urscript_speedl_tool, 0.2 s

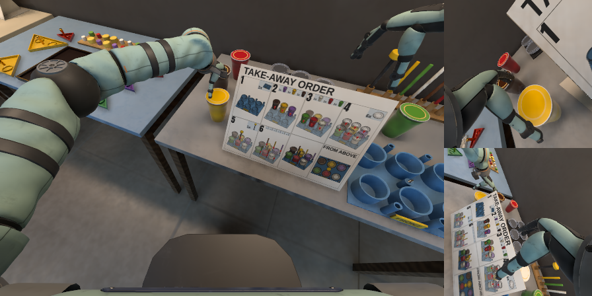R 286 202 314, 0 100 0, -25 0 97, 81, tips 13 -10 103, 18 89 104, 3 89 105. L -16 418 539, 0 100 -1, -39 -1 -92, 81, tips 13 22 97, 18 -101 97, 3 -102 98. Base. Head 0 52. Camera 579, 0 83 55, 100 0 0

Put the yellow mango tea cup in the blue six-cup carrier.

speedl(in_tool([0.000, 0.000, 0.000, 0.00, 0.00, 0.00]), a=5) # right
rq_move(0) # right
set_thumb([0.000, 0.000, 0.000]) # right
set_index([0.000, 0.000, 0.000]) # right
set_middle([0.000, 0.000, 0.000]) # right
speedl(in_tool([-0.001, 0.008, 0.073, 0.00, 0.00, 0.00]), a=5) # left
rq_move(0) # left
set_thumb([0.000, 0.000, 0.000]) # left
set_index([0.000, 0.000, 0.000]) # left
set_middle([0.000, 0.000, 0.000]) # left
set_base([0.000, 0.000, 0.00])
set_head([0.00, 0.00])
